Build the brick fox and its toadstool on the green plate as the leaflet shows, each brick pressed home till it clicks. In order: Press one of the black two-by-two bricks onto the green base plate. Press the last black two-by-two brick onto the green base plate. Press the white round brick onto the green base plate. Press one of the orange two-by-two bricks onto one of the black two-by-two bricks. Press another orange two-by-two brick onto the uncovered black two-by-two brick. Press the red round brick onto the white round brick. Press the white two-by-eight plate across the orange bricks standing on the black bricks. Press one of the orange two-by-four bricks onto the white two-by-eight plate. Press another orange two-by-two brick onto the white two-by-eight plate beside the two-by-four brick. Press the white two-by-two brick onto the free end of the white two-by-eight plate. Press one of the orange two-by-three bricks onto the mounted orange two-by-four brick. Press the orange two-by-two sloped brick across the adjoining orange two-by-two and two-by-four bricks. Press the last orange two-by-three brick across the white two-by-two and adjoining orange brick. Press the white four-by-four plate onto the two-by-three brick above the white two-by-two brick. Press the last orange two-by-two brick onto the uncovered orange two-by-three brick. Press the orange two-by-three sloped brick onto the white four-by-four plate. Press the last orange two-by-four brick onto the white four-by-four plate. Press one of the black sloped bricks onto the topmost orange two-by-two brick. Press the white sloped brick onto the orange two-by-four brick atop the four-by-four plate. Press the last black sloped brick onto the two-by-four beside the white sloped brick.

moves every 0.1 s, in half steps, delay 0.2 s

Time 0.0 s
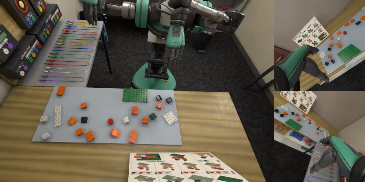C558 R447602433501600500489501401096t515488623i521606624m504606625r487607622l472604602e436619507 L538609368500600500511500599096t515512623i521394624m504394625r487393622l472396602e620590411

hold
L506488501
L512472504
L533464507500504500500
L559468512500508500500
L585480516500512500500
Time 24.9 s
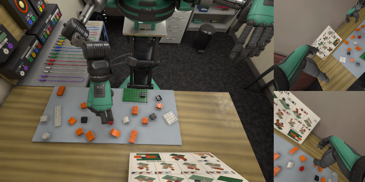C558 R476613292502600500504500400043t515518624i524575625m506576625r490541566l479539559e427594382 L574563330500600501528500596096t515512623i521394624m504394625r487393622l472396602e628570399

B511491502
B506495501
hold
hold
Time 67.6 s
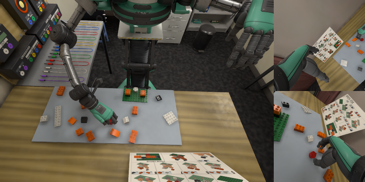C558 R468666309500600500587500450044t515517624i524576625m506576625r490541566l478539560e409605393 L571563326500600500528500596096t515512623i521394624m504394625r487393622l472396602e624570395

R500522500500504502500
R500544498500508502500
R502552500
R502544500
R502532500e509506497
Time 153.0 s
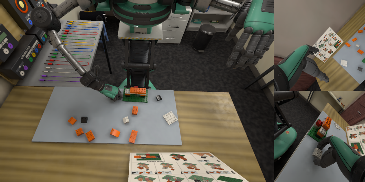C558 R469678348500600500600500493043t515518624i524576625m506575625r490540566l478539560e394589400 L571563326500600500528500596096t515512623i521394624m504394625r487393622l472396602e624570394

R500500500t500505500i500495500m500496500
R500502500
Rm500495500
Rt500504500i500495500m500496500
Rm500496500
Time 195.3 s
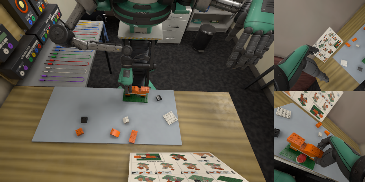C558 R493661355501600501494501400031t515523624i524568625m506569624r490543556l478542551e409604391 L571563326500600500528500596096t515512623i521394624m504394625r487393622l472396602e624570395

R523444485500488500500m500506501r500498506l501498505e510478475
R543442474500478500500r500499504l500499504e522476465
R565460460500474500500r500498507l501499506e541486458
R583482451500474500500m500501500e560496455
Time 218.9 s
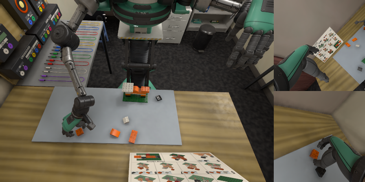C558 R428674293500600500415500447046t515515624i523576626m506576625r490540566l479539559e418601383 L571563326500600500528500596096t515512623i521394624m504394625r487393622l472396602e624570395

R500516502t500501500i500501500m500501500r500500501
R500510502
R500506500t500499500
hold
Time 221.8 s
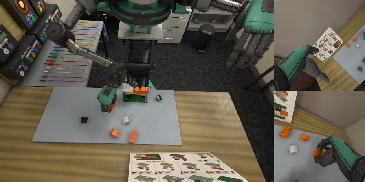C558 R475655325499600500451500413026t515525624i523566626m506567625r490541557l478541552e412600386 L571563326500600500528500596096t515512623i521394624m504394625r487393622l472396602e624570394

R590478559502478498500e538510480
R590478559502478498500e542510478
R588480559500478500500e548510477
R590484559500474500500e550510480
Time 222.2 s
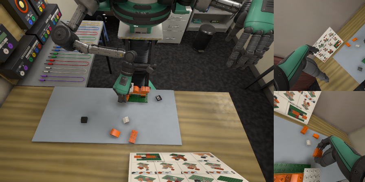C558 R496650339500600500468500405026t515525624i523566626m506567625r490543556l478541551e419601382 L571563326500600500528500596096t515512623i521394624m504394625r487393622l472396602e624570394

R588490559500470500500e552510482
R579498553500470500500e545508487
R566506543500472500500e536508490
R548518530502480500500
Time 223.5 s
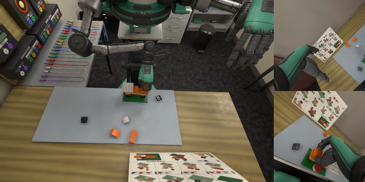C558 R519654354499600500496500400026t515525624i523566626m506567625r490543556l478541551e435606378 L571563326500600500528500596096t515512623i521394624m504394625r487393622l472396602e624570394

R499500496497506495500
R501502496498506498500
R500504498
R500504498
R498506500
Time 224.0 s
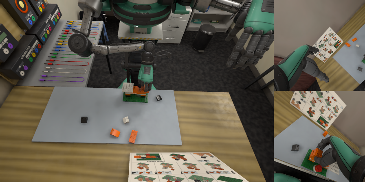C558 R519654353501600499492499400026t515525624i523566626m506567625r490543556l478541551e435607378 L571563326500600500528500596096t515512623i521394624m504394625r487393622l472396602e624570394

R498506500
R498506500
hold
hold
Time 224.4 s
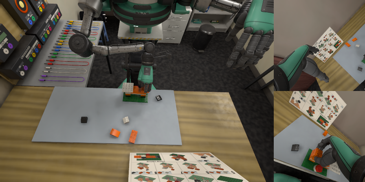C558 R519655353501600499492499400026t515525624i523566626m506567625r490543556l478541551e435607379 L571563326500600500528500596096t515512623i521394624m504394625r487393622l472396602e624570394

hold
R498510500t503527491i499485495m500487495
R496516499t503528491
R496520499i498485495
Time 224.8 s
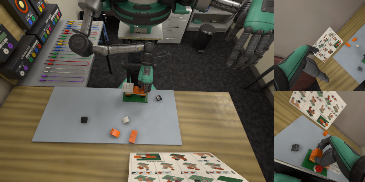C558 R519656353501600499492499400026t515525624i523566625m506566625r490543556l478541551e435607379 L571563326500600500528500596096t515512623i521394624m504394625r487393622l472396602e624570394

R496520499t503529490
R496520501
hold
hold
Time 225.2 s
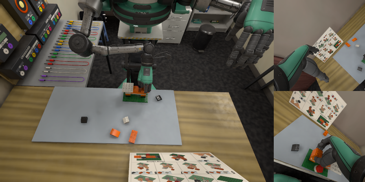C558 R519657353502600498492498400026t515525624i523565625m507566624r490543556l478541551e434608379 L571563327500600500528500596096t515512623i521394624m504394625r487393622l472396602e624570394

R498512500t501515496i499493498m500493498
R500504500t500501500i500500501m500499500
R500502500t500499500i500501500m500501500
R500502500t500499500i500502500m500502500
R500500500t500499500m500502500
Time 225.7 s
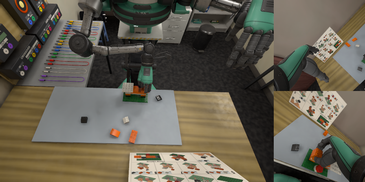C558 R519656353501600499492499400029t515523624i523567626m507567625r490543556l478541551e435608379 L571563326500600500528500596096t515512623i521394624m504394625r487393622l472396602e624570394

R500494500t500498500i500503500m500503500
R498476500t500494500i500508500m500507500r500498504l500499502e497486493
R495458495r500499503l501497503e496480489
R483444477500506500500t500497500r500498507l500498505e490476488
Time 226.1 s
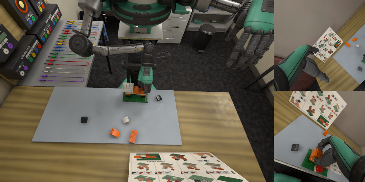C558 R519655353501600499492499400035t515520624i523570626m507571625r490543557l478541552e434607379 L571563326500600500528500596096t515512623i521394624m504394625r487393622l472396602e624570394

R468444458500510500500e481476491
R451462437500512500500r500500504l500500503e468474497
R439488423502512502500r500500502e461478502
R434508416500512500500r500500502l501500502e460484508
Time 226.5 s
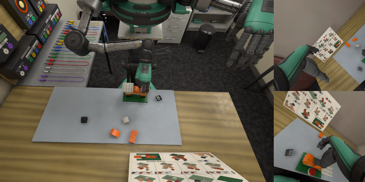C558 R513645345501600499486499401043t515517624i523576625m507575625r490541563l478539557e430602377 L571563326500600500528500596096t515512623i521394624m504394625r487393622l472396602e624570394

R434520416500510500500
R434526416500510500500r500500502l501500502
R436528419500510500500r500499501l500500501
R436530419500508502500
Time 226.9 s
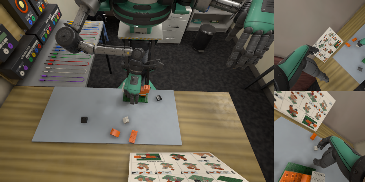C558 R499648327500600500479500402043t515517624i523576625m507575625r490541565l479539559e423599379 L571563326500600500528500596096t515512623i521394624m504394625r487393622l472396602e624570394

R436530419500508502500e488492502
R436532419500510500500e494492499
R438532421498510500500e503496496
R445534428498510500500
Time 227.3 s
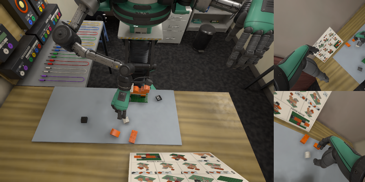C558 R484656308500600501471501404043t515517624i523576625m507575625r490540566l478539559e420598379 L571563326500600500528500596096t515512623i521394624m504394625r487393622l472396602e624570394

R451534437500510500500
R465534454
R477530468498504500500
R488522484
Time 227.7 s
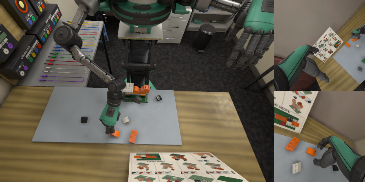C558 R475662296500600501466501406043t515517624i523576625m507575625r490540566l478539559e423599379 L571563326500600500528500596096t515512623i521394624m504394625r487393622l472396602e624570394

R495512495
R500506500
hold
hold
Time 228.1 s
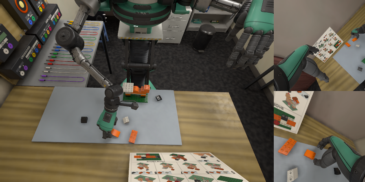C558 R474665294500600500465500406043t515517624i523576625m507575625r490540566l478539559e424600379 L571563326500600500528500596096t515512623i521394624m504394625r487393622l472396602e624570394

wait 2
R500522500
R500546500500498502500
R502554502
R502544502
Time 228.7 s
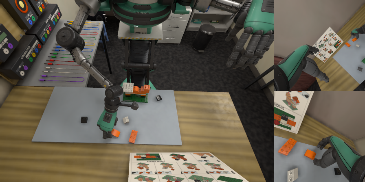C558 R474668294500600500465500406043t515517624i523576625m507575625r490540566l478539559e426601379 L571563326500600500528500596096t515512623i521394624m504394625r487393622l472396602e624570394

R500532500
R500520500
hold
hold
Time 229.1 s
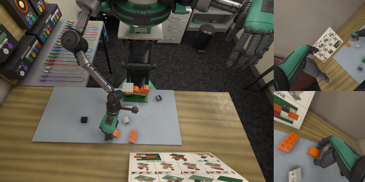C558 R474677294499600500466500406043t515517624i523576625m507575625r490540566l478539559e428604379 L571563326500600500528500596096t515512623i521394624m504394625r487393622l472396602e624570394

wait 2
R500502500t500503500i500497500m500498501
Rt500505500i500495500m500496501
R500502500t500505500i500495500m500496500
Rt500504500i500495500m500494500
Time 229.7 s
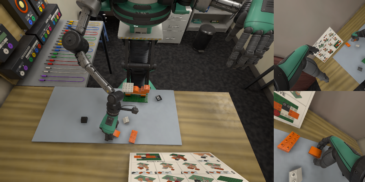C558 R474678294499600500466500406039t515519624i523573625m507574626r490540566l478539559e428605380 L571563326500600500528500596096t515512623i521394624m504394625r487393622l472396602e624570394

Rt500504500i500495500m500494500
Rt500504500i500495500
R500498500t500501500i500495500m500494500
R500494502t500504499i500498499m499497499
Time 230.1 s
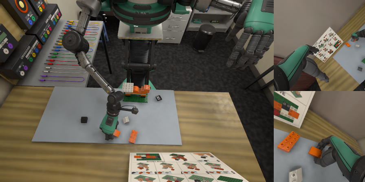C558 R474678294499600500466499406030t515523624i523568626m507568626r490540566l478539559e428605380 L571563326500600500528500596096t515512623i521394624m504394625r487393622l472396602e624570394

R501480504500498500500t501514497i499494498m499494497r500501498l501501498e488486498
R501466508500494500500t502523493i499492497m499492495r500500497
R502464512500482500500t502524493i499490497m500490496l501500497
R504474515502472500500i499489497m500489496r500500497l500500498
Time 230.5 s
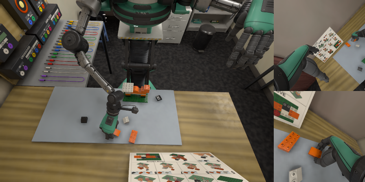C558 R474675294499600499467499406027t515524624i523566625m506566625r490540565l479539558e426602379 L571563326500600500528500596096t515512623i521394624m504394625r487393622l472396602e624570395

R504480513502464500500r500500497l500500498
R502482512500462500500r500500497l500500498
R502484512500462500500r500500497l501501498
R504486513502460500500
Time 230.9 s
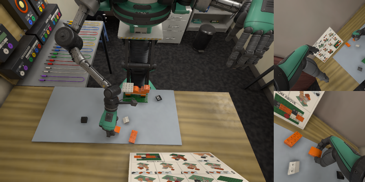C558 R475670297499600500488500401026t515525624i524566625m507566625r490540561l479540556e419600382 L571563326500600500528500596096t515512623i521394624m504394625r487393622l472396602e624570395

R504486515502460500500r500501497l500501498
R503484517500460498500e470478507
R503486517500462498500
R503486519500462500500r499501499l500501498
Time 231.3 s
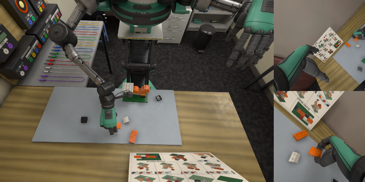C558 R475667300499600500516500401026t515525624i524566625m507566625r490541558l479541553e413596384 L571563326500600500528500596096t515512623i521394624m504394625r487393622l472396602e624570395

R503486519500462500500
R505486521502460500500
R505486521502460500500r500501499
R504486523500460500500
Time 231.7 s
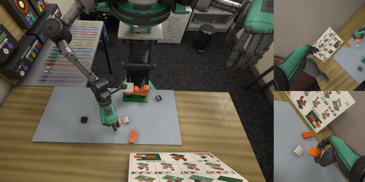C558 R476664305499600500546500411026t515525624i524566625m507566625r490542557l478542551e408593385 L571563326500600500528500596096t515512623i521394624m504394625r487393622l472396602e624570394

R504488525500460500500
R506486525502460500500
R506486527502462500500
R506486527502462500500
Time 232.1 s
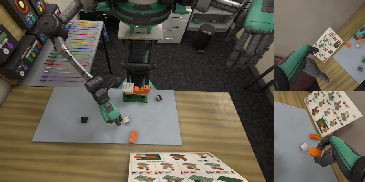C558 R477661309499600499567500426026t515525624i524566625m507566625r490542556l478542551e406590386 L571563326500600500528500596096t515512623i521394624m504394625r487393622l472396602e624570394

R507486530500460500500
R507486530500460500500
R505488531502460500500
R505488529502460500500
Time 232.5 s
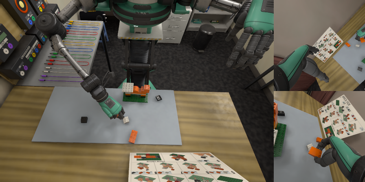C558 R479658315499600499585500447026t515525624i524566625m507566625r490542556l478542551e404589388 L571563326500600500528500596096t515512623i521394624m504394625r487393622l472396602e624570394

R507488530502460500500e500496498
R507486530500460500500e503494494
R507486530500460500500
R507486530502462500500
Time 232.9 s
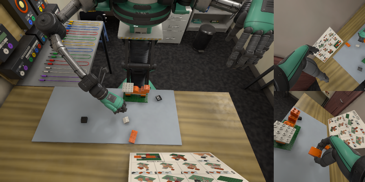C558 R480656321499600500597501474026t515525624i524566625m507566625r490542556l478542551e404589387 L571563326500600500528500596096t515512623i521394624m504394625r487393622l472396602e624570394

R507488532502462500500
R505488531502460500500
R505488529502460500500
R507486530500462500500
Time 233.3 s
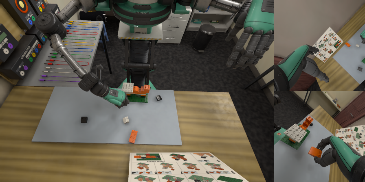C558 R481653328500600500600500502026t515525624i524566625m507566625r490542556l478542551e405589386 L571563326500600500528500596096t515512623i521394624m504394625r487393622l472396602e624570394

R507486530500462500500
R507486530502462500500
R505488529502460500500
R506488527500460500500e512492486
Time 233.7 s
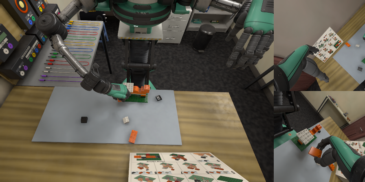C558 R483650334500600500595500530026t515525624i524566625m507566625r490542556l478542551e407589385 L571563326500600500528500596096t515512623i521394624m504394625r487393622l472396602e624570394

R506488525500462502500
R506490525502462502500
R506492525502462500500
R506492523502462500500
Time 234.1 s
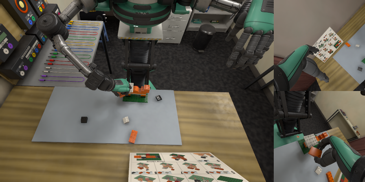C558 R484648340499600499583501556026t515525624i524566625m507566625r490542556l478542551e410588382 L571563326500600500528500596096t515512623i521394624m504394625r487393622l472396602e624570394

R506492523500460500500
R505494521500460500500
R505496521502462500500
R505496519502462502500e521492485
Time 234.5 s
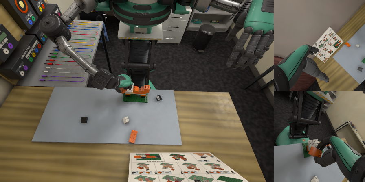C558 R485646345500600500563500577026t515525624i524566625m507566625r490542556l478542551e414588379 L571563326500600500528500596096t515512623i521394624m504394625r487393622l472396602e624570394

R505498519500460502500e521490485
R503498517500460500500
R505500517502462500500
R503502517502462500500
